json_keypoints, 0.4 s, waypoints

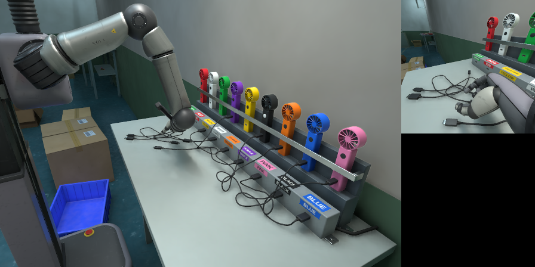R 415 -131 873, -42 60 -68, 82 57 0, 15, tips 12 20 104, 13 58 105, 6 36 62, -8 34 55. Base. Camera 107 -941 1269, 45 78 -43, 87 -49 1
{"arm": {"points": [465.4, -203.3, 954.1, 400.8, -140.8, 872.7, 429.6, -120.8, 872.7], "thumb": [12.5, 19.7, 103.9], "index": [12.9, 58.3, 105.0], "middle": [5.6, 36.4, 62.2], "ring": [-8.2, 33.7, 55.0]}, "base": [0.0, 0.0, 0.000]}

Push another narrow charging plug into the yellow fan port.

{"arm": {"points": [471.3, -183.9, 928.8, 390.6, -144.9, 847.1, 411.5, -116.8, 847.4], "thumb": [12.6, 19.8, 103.9], "index": [12.8, 58.1, 105.0], "middle": [5.5, 36.3, 61.8], "ring": [-8.2, 33.7, 55.1]}, "base": [0.0, -0.2, 0.000]}
